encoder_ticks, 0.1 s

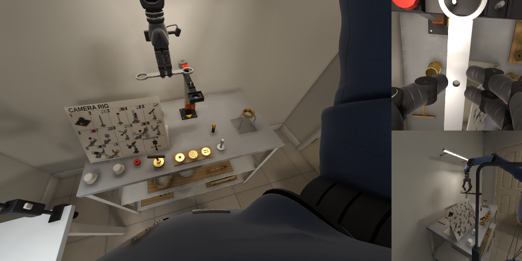R joints 131 18 -116 102 -71 34 -11, 728 -12 361, 1 0 -100, -100 -4 -1, 22, tips 0 -23 176, 15 21 178, -15 21 178. Torso joints 630. Base. Camera 130 -20 659, 61 -13 -78, -22 -98 0
3535,2257,733,3209,1242,2438,1918,22,0,-23,176,15,21,178,-15,21,178,630,0,0,2048

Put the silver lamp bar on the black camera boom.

3548,2304,717,3241,1232,2436,1893,7,0,-2,167,15,4,171,-15,3,171,631,0,0,2048
